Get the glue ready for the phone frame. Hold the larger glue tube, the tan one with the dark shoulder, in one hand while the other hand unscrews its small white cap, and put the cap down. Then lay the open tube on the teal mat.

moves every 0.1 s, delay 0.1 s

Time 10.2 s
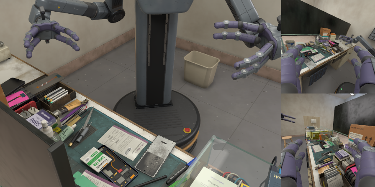C538 R421616471543507410410492457152t522413676i522587676m478587676r478413676e466634607 L566595425402516492489477597151t522588676i522412676m478412676r478588676e632631526

hold
R500497500 L500498500
R500491500e500492500 L500492500e500492500
R500484500e500483500 L500484500e500483500
R500478500e500478500 L500477501e500478500
R500474501e499478500 L500473501e501477498
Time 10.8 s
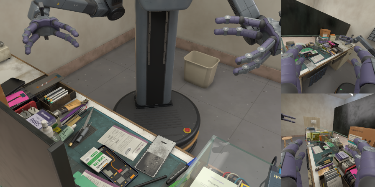C538 R421610471543507410410492457152t522413676i522587676m478587676r478413676e466628607 L566589425402516492489477597151t522588676i522412676m478412676r478588676e632625525

R500476500e499479500 L500475500e501478499
R500479500e500480500 L500479500e500479500
R500480500e500480500 L500480500e500480500
R500480500e500480500 L500480500e500480500
R500481500e500480500 L500481500e500480500
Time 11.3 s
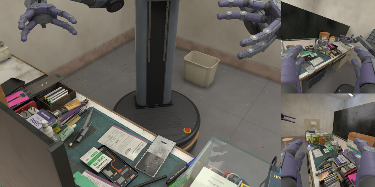C538 R421597471543507410410492457152t522413676i522587676m478587676r478413676e466617607 L566576425402516492489477597151t522588676i522412676m478412676r478588676e632613525

R500482500e501480500 L500482500e499481501
R500486500e502480500 L500486500e499482502
R500493500e502487500 L500493500e499489502
hold
R500499500 L500500500
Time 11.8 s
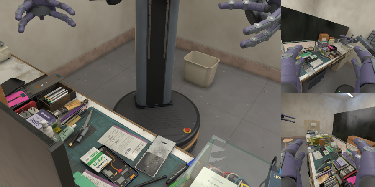C538 R421592471542507410410492457152t522413676i522587676m478587676r478413676e467609607 L566571425402516492489477597151t522588676i522412676m478412676r478588676e632606526

hold
R500499500
hold
Re495494507
Re488486515
Re484482518
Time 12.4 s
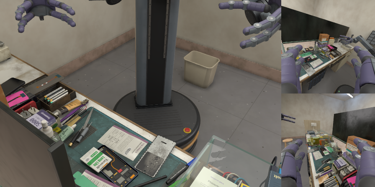C538 R421591471542507410410492457152t522413676i522587676m478587676r478413676e464606610 L566571425402516492489477597151t522588676i522412676m478412676r478588676e632606526

Re483480518
Re483480517
Re484479516
Re484479514
Re484479513
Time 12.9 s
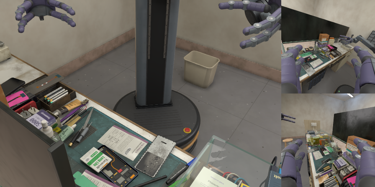C538 R421591471543507410410492457152t522413676i522587676m478587676r478413676e455595619 L566570425402516492489477597151t522588676i522412676m478412676r478588676e632606526

Rt500502500i500498500m500498500r500502500e485480511
R498506493502503500500t500509503i500487504m500487504r500513504e492493503
R497513483504506499500t500501500i500499500m500499500r500501500e501511492
R496519473507509498500t500510503i500485504m500485504r500515504e505522484
R494525466509511498500t500527504i500460504m500460504r500540504e504524480
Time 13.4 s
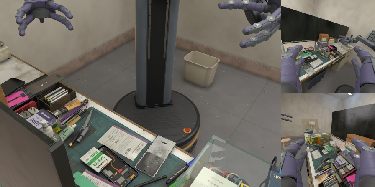C538 R419596466537511408408495462145t522417677i522581678m478581678r478419678e452595618 L566570425402516492489477597151t522588676i522412676m478412676r478588676e632606526

R495526465510513499500t500499500i500501500m500501500r500499500e493513485
R496525467510513499500t500489496i500516495m500516495r500484495e482501492
R498523470509512499500e479499492
R500522474509512499500e488506488
R502520476508511499500
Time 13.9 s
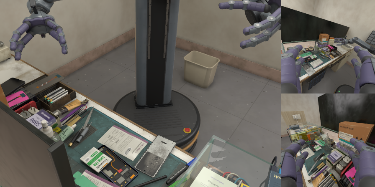C538 R416610448518526405402503482146t522417676i522582677m478582677r478418677e444600610 L566570425402516492489477597151t522588676i522412676m478412676r478588676e632606526

R504520477508511499500e521532473
R505521477509512499500e537540464
R507522477510513498500e542538460
R510522478510514498500e544533458
R513523479511515498500e546528457
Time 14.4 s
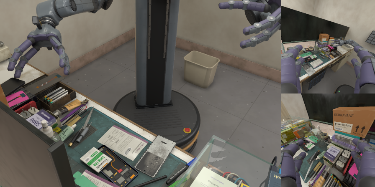C538 R419623434496543410401508508149t522416676i522584676m478584676r478416676e461618591 L566571425402516492489477597151t522588676i522412676m478412676r478588676e632606526

R515521483512515498500
R517519487512515498500
R519518491511515498500
R521516495511514498500e531505474
R522514499512514498500e516502482
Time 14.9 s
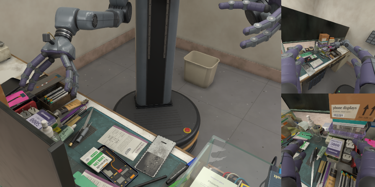C538 R427634428478559423406508533149t522416676i522584676m478584676r478416676e483625572 L566571425402516492489477597151t522588676i522412676m478412676r478588676e632606525

R521512503512514499500e508502486
R521510507511514499500e505502488
R521509509510513498500e500502490
R519511509508511498500e494501495
R515515509506508499500e489501500
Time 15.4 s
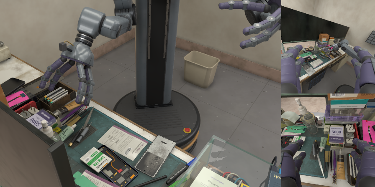C538 R439641432462574445419502559149t522416676i522584676m478584676r478416676e484626567 L566570425402516492489477597151t522588676i522412676m478412676r478588676e632606526

R509517508504504499500e485501505
R505515506e489500507
R502509503
R501503500500500500500
hold
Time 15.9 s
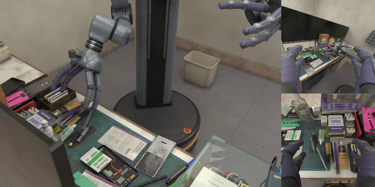C538 R442647434460576449421500562149t522416676i522584676m478584676r478416676e480626569 L566570425402516492489477597151t522588676i522412676m478412676r478588676e632606525

hold
R497510498500499499500
R496520496499498498500
R496525496
R496524497e495499505
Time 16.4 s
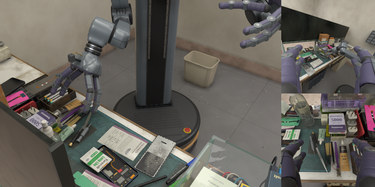C538 R441653433462577448421502561149t522416676i522584676m478584676r478416676e480626570 L566570425402516492489477597151t522588676i522412676m478412676r478588676e632606525

R498521499
R498515500
R498508501
R497503502
R494501505
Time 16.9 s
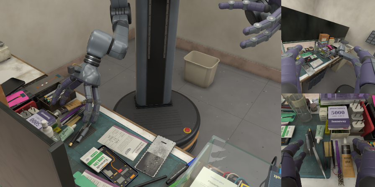C538 R439661433462577448421502561149t522416676i522584676m478584676r478416676e479626571 L566570425402516492489477597151t522588676i522412676m478412676r478588676e632606526

R490500507
R487500510
R486500511
R486500511
R486501510m500505498e491498510
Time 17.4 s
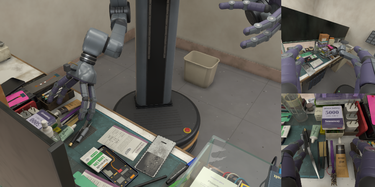C538 R434661437462577448421502561149t522416676i522584676m478580677r478416676e477625576 L566571425402516492489477597151t522588676i522412676m478412676r478588676e632606526

R489501508m500506498
R493500505m500507498
R496500503m500508498
Rm500508497
Rm500507497
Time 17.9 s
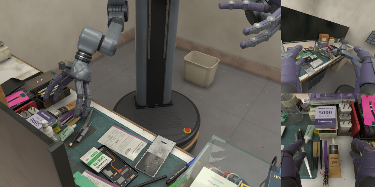C538 R430661440462577448421502561149t522416676i522584676m478582677r478416676e475624578 L566571425402516492489477597151t522588676i522412676m478412676r478588676e632606526

Rm500507497
Rt500505500i500496500m500500499r500504500
R499500499500499500500t500513500i500488500m500489500r500512500
R499501497i500488500m500488500r500512500
R499501496t500508500i500489500m500489500r500511500
R499501496t500504500i500489500m500489500r500511500
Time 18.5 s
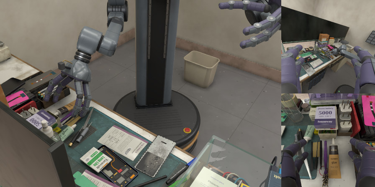C538 R430662439463577448420502560125t522429676i522572676m478572676r478428676e474624577 L566570425402516492489477597151t522588676i522412676m478412676r478588676e632606526

R498500496t500504500i500488500m500489500r500512500
R497499497t500505500i500488500m500489500r500512500
R497499498t500507500i500488500m500489500r500512500
R496500499t500508500i500488500m500488500r500512500
R496500500t500509500i500488500m500488500r500512500
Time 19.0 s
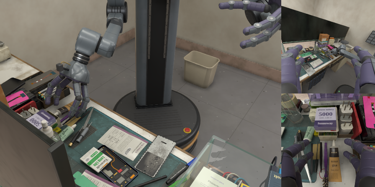C538 R429662437463577448420502560099t522437676i522555676m478556676r478445676e474625576 L566570425402516492489477597151t522588676i522412676m478412676r478588676e632606526

R496500501t500509500i500488500m500488500r500512500
R496500502t500509500i500488500m500488500r500512500
R496499502t500509500i500488500m500488500r500512500
R496499503t500511500i500488500m500488500r500512500
R496500503t500512500i500488500m500488500r500512500
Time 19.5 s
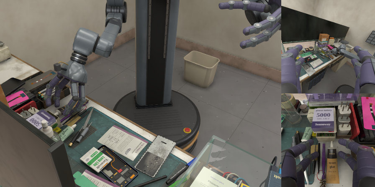C538 R426662438463577448420502560067t522451676i522537676m478538676r478463676e473625576 L566570425402516492489477597151t522588676i522412676m478412676r478588676e632606526

R496500503t500512500i500495500m500494500r500505500
R496500503t500512500i500495500m500494500r500505500
R497500503t500512500
R498500502t500510497i500482495m500482495r500518495
R499500501t500503500i500499500m500499500r500501500
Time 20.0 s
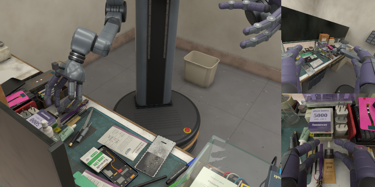C538 R425662439463577448420502560038t522470676i522527676m478527676r478473676e473624577 L566570425402516492489477597151t522588676i522412676m478412676r478588676e632606526

R499500501t500509498i500489497m500489497r500511497
Rt500500501i500508502m500508502r500492502
Rm500506501
Rm500506502r500494502
Ri500503501
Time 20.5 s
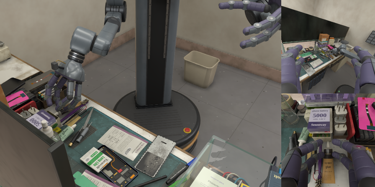C538 R424662440463577448420502560032t522474675i522525675m478525675r478475675e472624578 L566570425402516492489477597151t522588676i522412676m478412676r478588676e632606526

hold
hold
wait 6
R499504498
R497507497499500500500
R496505499499501500500
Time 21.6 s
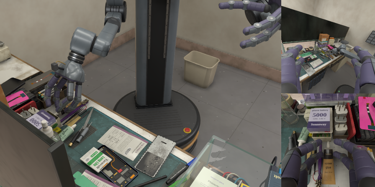C538 R424663439463576447420502560034t522474675i522527676m478525676r478475676e472624577 L566570425402516492489477597151t522588676i522412676m478412676r478588676e632606526

R496503502500502500500e499500501
R498503502e498500501
R499504501
R500503500
R500502500
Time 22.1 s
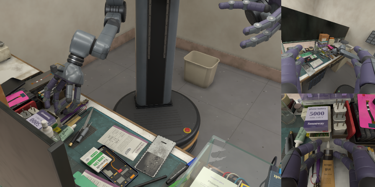C538 R423665439462576448421502561034t522474675i522527676m478525676r478474676e472624577 L566570425402516492489477597151t522588676i522412676m478412676r478588676e632606526

R500502500m500499499r500502499
hold
hold
Rr500501500
Rr500500501
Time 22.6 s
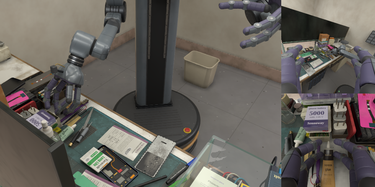C538 R423665439462576448421502561034t522474675i522527676m478526676r478475675e472624577 L566570425402516492489477597151t522588676i522412676m478412676r478588676e632606526

Rm500486501r500512502
Rm500479495r500520495
Rm500480494
hold
Rr499518493
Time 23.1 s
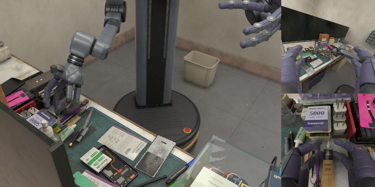C538 R423665439462576448421502561034t522474675i522527676m478522677r478478677e472624577 L566570425402516492489477597151t522588676i522412676m478412676r478588676e632606526

Rr499517493
Rr499517494
Rr499517494
Rr499517494
hold
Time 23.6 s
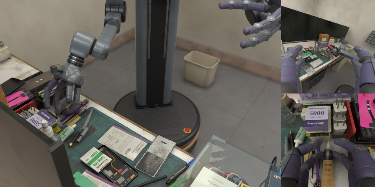C538 R423665439462576448421502561034t522474675i522527676m478522677r478478677e472624577 L566570425402516492489477597151t522588676i522412676m478412676r478588676e632606526

hold
R501491502 L495503500500501499500t500494500i500506500m500506500r500494500
R502479504 L489507499500502498500t500488500i500512500m500512500r500488500
R505468506e500499503 L485509499500502497500t500489500i500512500m500512500r500488500
R508462509499499500500e499498505 L483510499500502496500t500491500i500511500m500511500r500489500
R512464508498495499500e497497510 L479513499500503496500t500494500i500511500m500511500r500489500
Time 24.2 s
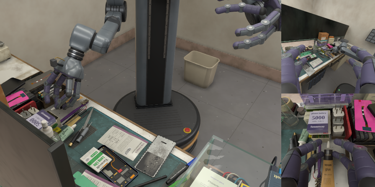C538 R424655442462576448421502561034t522474675i522527676m478522677r478478677e473624579 L561574425402519495491478597132t522576676i522425676m478425676r478575676e630606524

R515471505497490499500e493495515 L477515498500504495500t500495500i500511500m500511500r500489500
R514484501496486499500e487493518 L475515498500504495500t500495500i500511500m500511500r500489500
R513494497495484499500e483492519 L475515498499503495500t500493500i500511500m500511500r500489500
R513498495494484498500e480491518 L475516498500503495500t500492500i500511500m500511500r500489500
R513498495494484498500 L475515498500504495500t500491500i500512500m500512500r500488500
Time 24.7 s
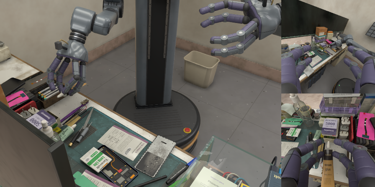C538 R433644442479572434408509539034t522474675i522526676m478522677r478478677e466620588 L547583424404529502496479598102t522564676i522443676m478443676r478557676e626605519

R513498495494483498500 L476515498500504495500t500491500i500512500m500512500r500488500
R514498495494483498500 L476516498500503494500t500491500i500512500m500512500r500488500
R513497495494483499500 L475515498499503495500t500491500i500512500m500512500r500488500
R513497495494483499500 L475515499499504495500t500491500i500512500m500512500r500488500
R514497495494483498500e462483508 L475515498500504495500t500489500i500512500m500512500r500488500
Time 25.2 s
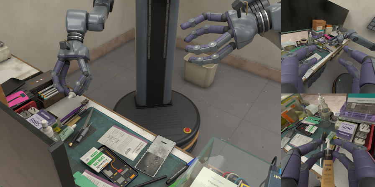C538 R442643438503564423401513507034t522474675i522526676m478522677r478478677e451614595 L533592423408538509501480598070t522550676i522461676m478461676r478539676e621603513

R514497496494483498500e459481505 L475515498500504495500t500488500i500512500m500512500r500488500
R514497496494483498500e458480502 L476516498500503495500t500488500i500506500m500506500r500494500
R513497496494483498500 L476515498500503495500t500488500i500506500m500506500r500494500
R513497496494483499500 L475515499500504495500t500487500i500504500m500504500r500496500
R514497496494483499500 L475516499500504495500t500495499i500510498m500510498r500490498
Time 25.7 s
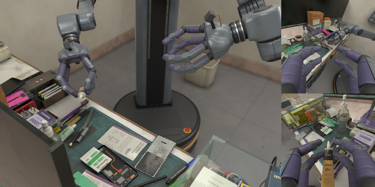C538 R450641436527556421404515477034t522474675i522526676m478522677r478478677e429603596 L521600422412545515506479598042t522533676i522472676m478472676r478528676e614600506

R514497495495483498500 L475516498500504495500t500481493i500530488m500530488r500470488
R514497495495483498500 L475515498499504495500t500494498i500508498m500508498r500492498
R514496495494483499500 L475515498499503495500t500500502i500491503m500491503r500509503
R513497495495483499500 L476516498500503495500t500507504m500483506r500517506
R513497494495483499500 L476515498500504495500i500489503e479493489
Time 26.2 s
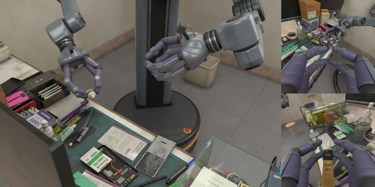C538 R459639434552547429416512447034t522474675i522526676m478522677r478478677e409590586 L507609422418553522512479597023t522523675i522481674m478481674r478519674e605597500

R514497494494483499500 L476515498500504495500
R514496493494483498500 L476514499500504495500
R514496494495483498500 L478513499500503496500
R514497494495483499500 L481512498499503496500
R514497494495483499500 L483512499499502496500
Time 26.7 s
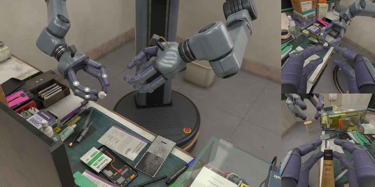C538 R467637431574538444437507422034t522474675i522526676m478522677r478478677e407595573 L494618421425560528517477596031t522525676i522475676m478475676r478525676e594591494

R512497494495485499500e500507473 L485509499500502497500
R510497495496488499500 L487508499500502498500
R508498497497490499500 L489506499500502498500
R506499498498493500500 L491505500500501498500
R504499499499496500500 L495503500
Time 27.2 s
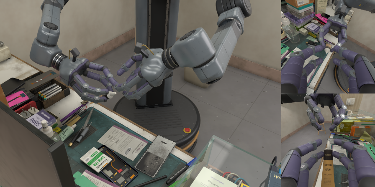C538 R473636428586533461459501409034t522474675i522526676m478522677r478478677e407598561 L486623421430564531520476595031t522525676i522475676m478475676r478525676e587587491

hold
R500500500
hold
Rt500486501i500512500m500490500r500511500
Rt500463501i500524502m500476491r500524491
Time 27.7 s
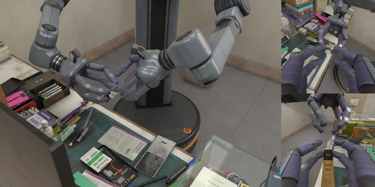C538 R474636428587532462460501408035t522473676i522527676m478522677r478478677e408598560 L486623421430564531520476595031t522525676i522475676m478475676r478525676e587587491

Rt500468502i500527502
Rt500478501i500527500
Rt500487501i500522499
Rt500488501i500517499r500523491
Rt500488500i500512500
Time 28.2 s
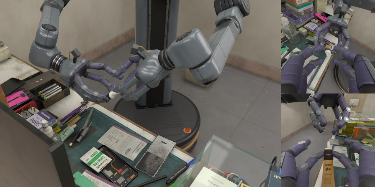C538 R474636428587532462460501408117t522431678i522566677m478522677r478478677e408598560 L486623421430564531520476595031t522525676i522475676m478475676r478525676e587587491

Rt500488499i500510500
Rt500488498i500509500
hold
hold
hold
